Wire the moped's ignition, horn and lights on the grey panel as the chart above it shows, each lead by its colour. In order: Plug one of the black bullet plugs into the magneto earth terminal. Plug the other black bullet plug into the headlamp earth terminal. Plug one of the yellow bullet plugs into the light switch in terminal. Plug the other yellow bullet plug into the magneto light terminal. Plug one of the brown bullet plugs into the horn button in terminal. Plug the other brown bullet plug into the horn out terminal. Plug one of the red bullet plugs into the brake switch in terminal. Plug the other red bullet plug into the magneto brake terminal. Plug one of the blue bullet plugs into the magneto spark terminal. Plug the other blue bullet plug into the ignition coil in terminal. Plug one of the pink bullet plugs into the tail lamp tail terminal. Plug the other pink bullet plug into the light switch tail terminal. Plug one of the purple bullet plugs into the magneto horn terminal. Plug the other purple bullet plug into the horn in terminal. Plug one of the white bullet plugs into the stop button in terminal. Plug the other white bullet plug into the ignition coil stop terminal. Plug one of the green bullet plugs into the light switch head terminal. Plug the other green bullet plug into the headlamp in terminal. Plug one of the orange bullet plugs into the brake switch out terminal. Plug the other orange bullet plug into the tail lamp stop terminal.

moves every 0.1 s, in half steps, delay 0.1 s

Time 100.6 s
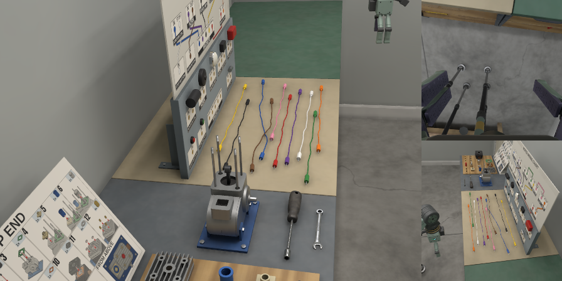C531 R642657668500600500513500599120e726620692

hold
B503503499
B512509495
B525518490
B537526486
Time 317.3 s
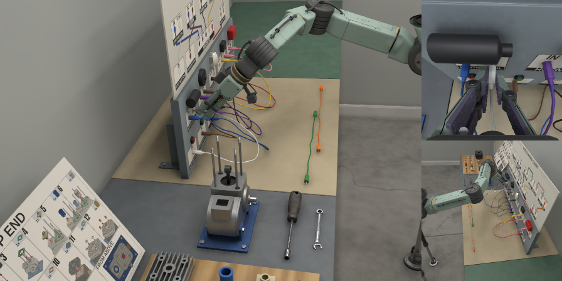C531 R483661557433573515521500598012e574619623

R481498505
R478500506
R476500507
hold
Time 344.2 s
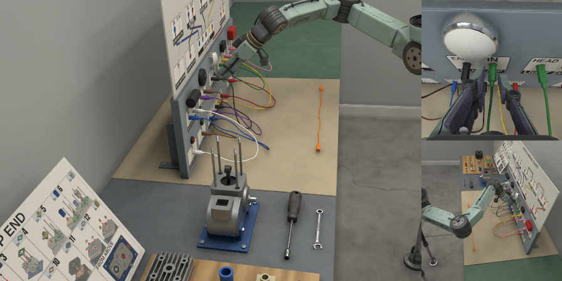C531 R498660623432572514521500598022e609627671

R507498499e504490500
R514492499
R531486494501502498500
R550480489500506496500
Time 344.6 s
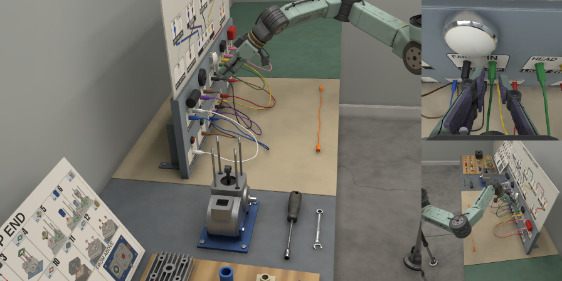C531 R500660623432572515521500598022e610626671

R571476482499514493500e521466503
R589476483497524489512e520458497
R606486495494538483500e520452493
R617500512488552475521e519460495
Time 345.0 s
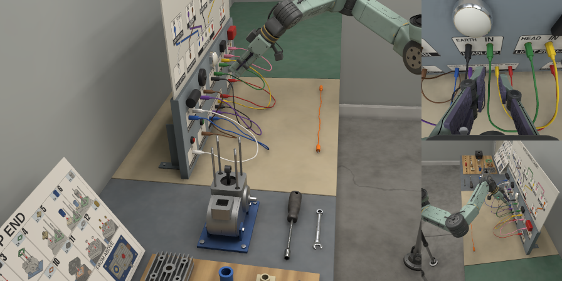C531 R513655620437575520530500595023e614620672

R617518537485560473500e528476504
R610534554482562474500e535494515
R606544568480562475500e546508523
R604546571479562477500e558518532
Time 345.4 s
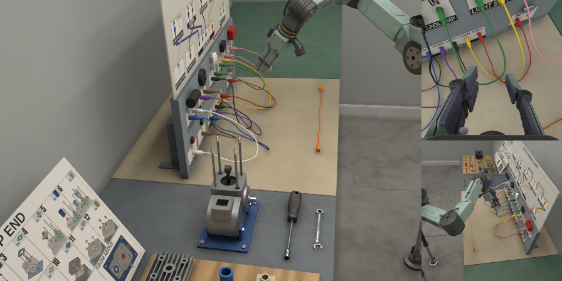C531 R536658625460586532564501577044e620615673

R604546571475562479500e570528534
R604546571473564483500e583534537
R603546570472562485500e603516529
R603546570472562489500e616508521
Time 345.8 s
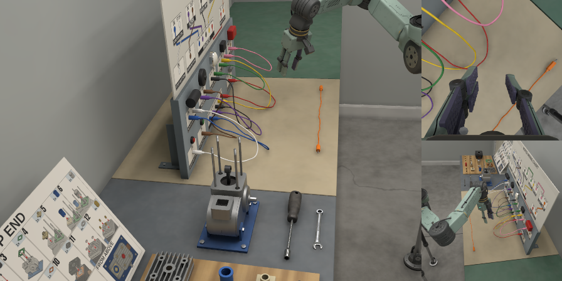C531 R560669642488596526593501537044e641621682

R601548570472562493500e627524518
R597552568471560495500e629544514
R583550557474550497500
R570548548479540500500
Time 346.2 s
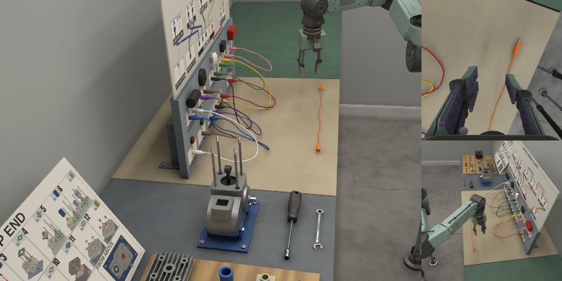C531 R578677654499599511600501501044e660626684

R547536531488526500500
R527524517493514501500
R510510508498506499500
hold
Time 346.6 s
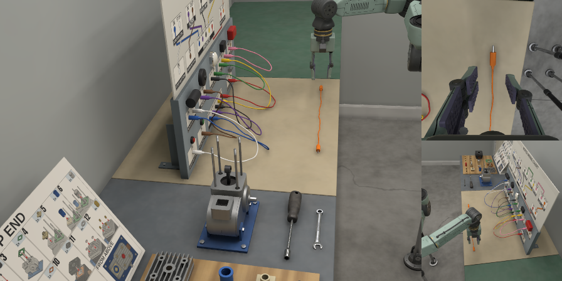C531 R589685661500600500598500480044e676634684

hold
hold
hold
R500512500500500500476
R502526501
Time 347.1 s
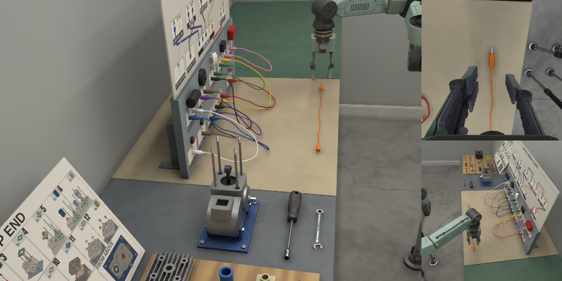C531 R589686661500600500598500479044e676634684

R502544501
R501554503
R500550500e504520502
R500538500
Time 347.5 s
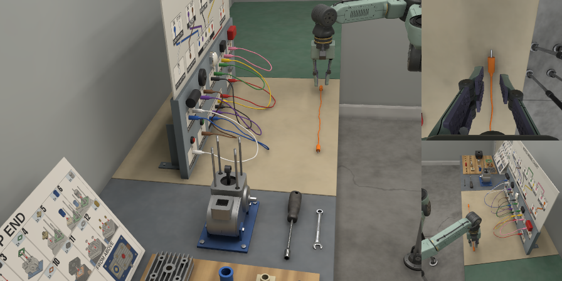C531 R589693662500600500598500479021e676638684

R500522500
R500512500
hold
hold
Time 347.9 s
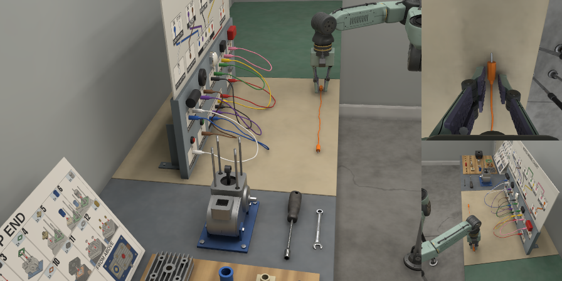C531 R589699662500600500598500479020e677640684

R500500500500500500480
hold
hold
hold
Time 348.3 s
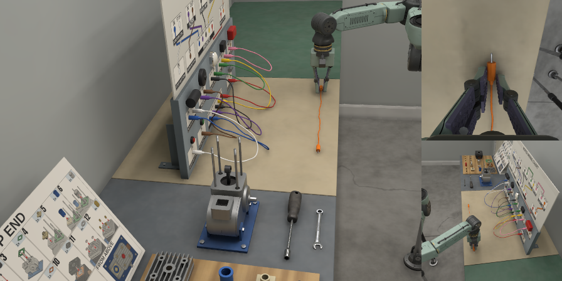C531 R589699662500600500598500479013e677641684

hold
hold
hold
hold
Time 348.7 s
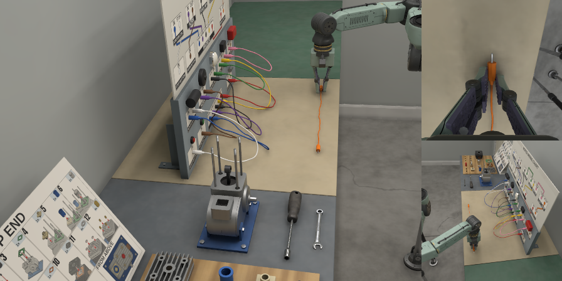C531 R589699662500600500598500479012e677641684

hold
hold
R500492500
R500478500
R500452500502494501500
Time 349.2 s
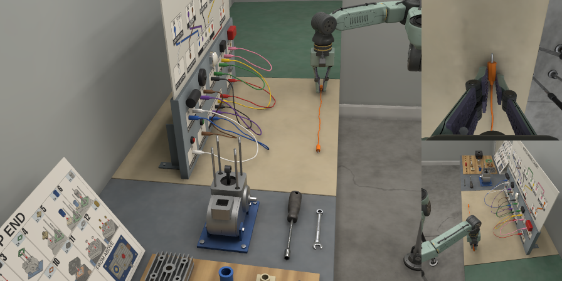C531 R589697662500600500598500479011e677640684

R497434501504486500500
R486438504513466498500e478454499
R473458508522446498500
R464480512525436500500
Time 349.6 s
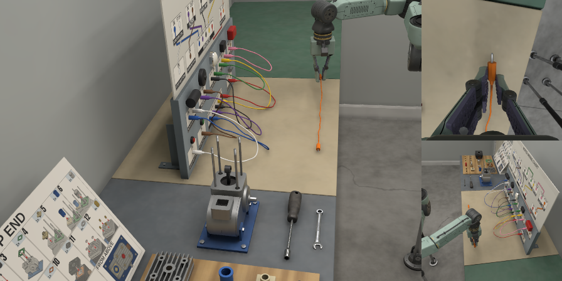C531 R588687662500600506600500495011e675634684

R459498512525434505500
R457508513526434507500e486504504
R457508513524434511500e497506501
R457508513523432513500e515514502
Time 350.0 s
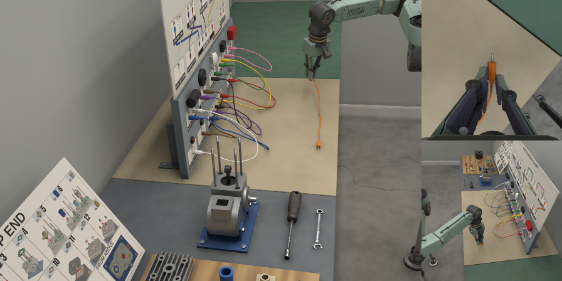C531 R579686665490597522591500541011e669632685

R457508511521434516500e525524500
R455508512519434520500e535534499
R448508512516434520500e535540499
R427510517512440520500e508548502
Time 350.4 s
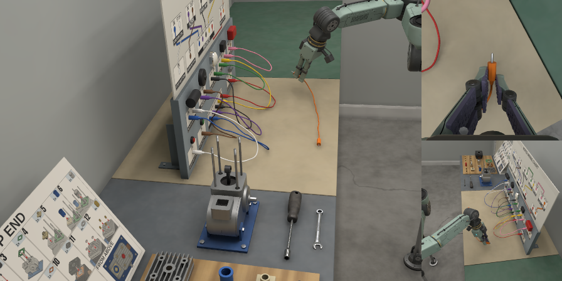C531 R570688667467591526562500579011e673636685

R403512522510448519500e480544507
R388514525506462515500e444534510
R390516526504478509500e428524510
R394512526502488505500e418514507
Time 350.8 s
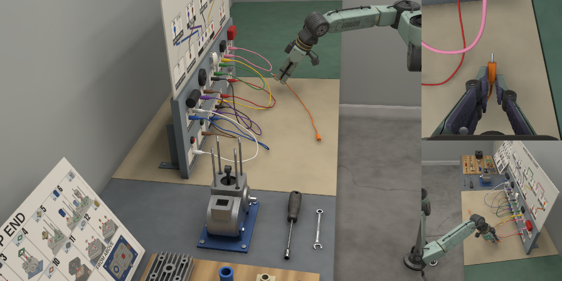C531 R547691672450585517532500595011e665645686

R402512524500492504500e420512504
R416510520500494504500e429510500
R420508517501494503500e433508497
R427508517501496503500e443508496
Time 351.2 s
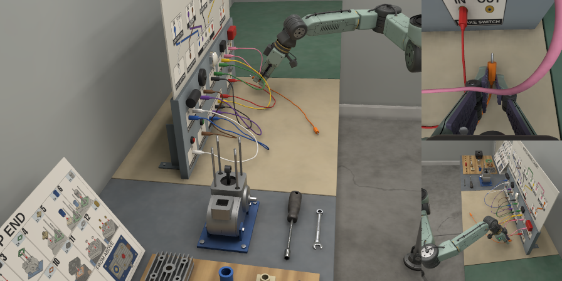C531 R529693677447584514526500597011e649647687

R439506515501496503500
R457504513
R471502507
R487502502499500502500
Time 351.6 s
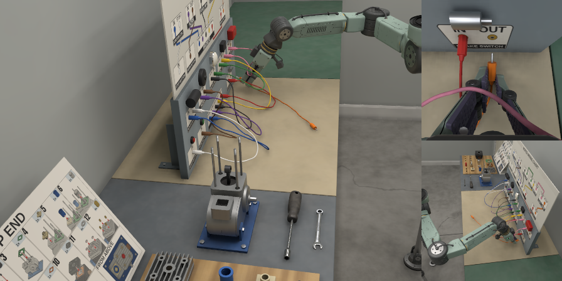C531 R520694679446583513524500597011e642648686

R497500501
hold
hold
hold
R487500502
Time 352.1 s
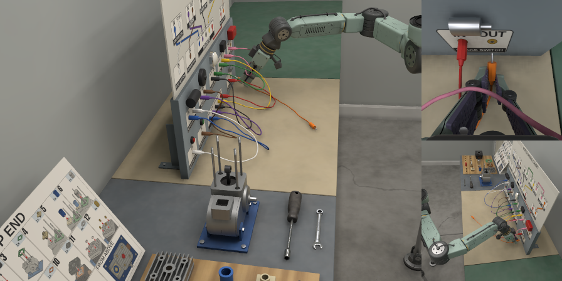C531 R519694679446583513524500597011e641649686

R477498504
R475498504
R481498505502500501500
R486500504
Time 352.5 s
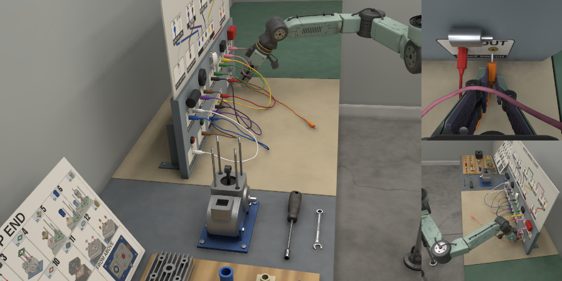C531 R515694680446583513524500597011e638649685

R492500502
R495498502501500503500
R497494501502500505500
R500490500501498510500e517498507
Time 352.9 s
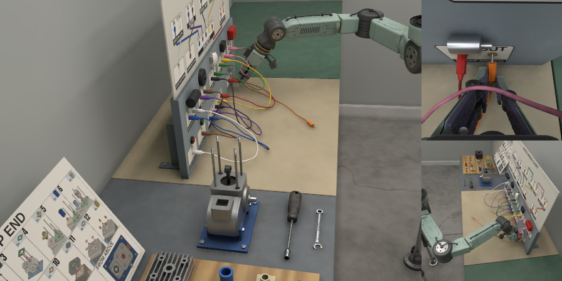C531 R514694680446583513524500597011e637649685

R503484499504498514500
R504478500505498516500
R502478501504496518500
R499478502504496518500
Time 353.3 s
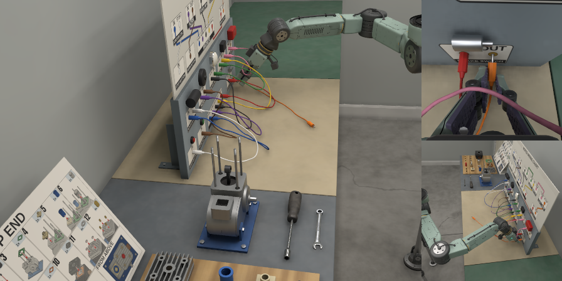C531 R515692680440579514523499597012e641650686

R497480501504498518500
hold
R497490501
hold
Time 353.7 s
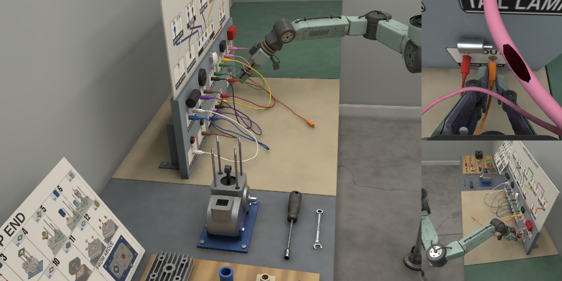C531 R515690680433573515521500598012e645652686

hold
R493496501
R487498502
R484498505
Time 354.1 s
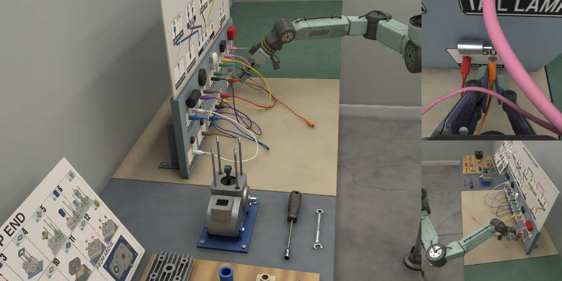C531 R514690681433573515521500598012e644652686

R484498505
R482498504
R479500505
hold
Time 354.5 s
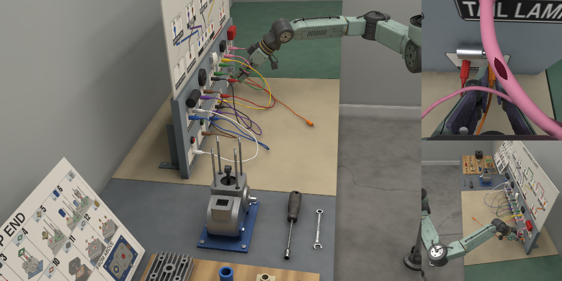C531 R513690681433573515521500598012e643653686

hold
R493498501
R500498500
R501498498
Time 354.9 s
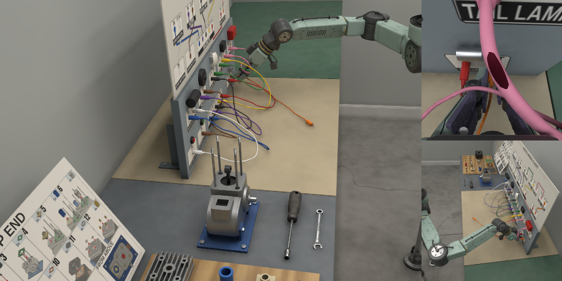C531 R512690681433573515521500598012e642653686

hold
hold
R501496498499500502510
hold
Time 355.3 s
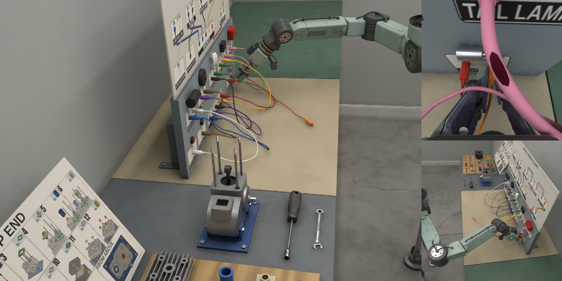C531 R512690681433572515521500598012e643653686

hold
hold
R504500500
R510496499e512492502
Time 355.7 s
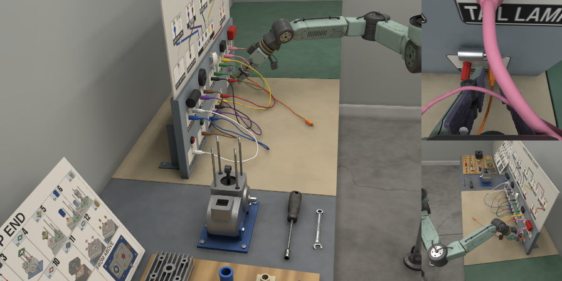C531 R513689681432572515521500598022e643653686

R526490494500498500500e523486504
R547484489501496498500
R568480485499494497500
R584480480499490497500
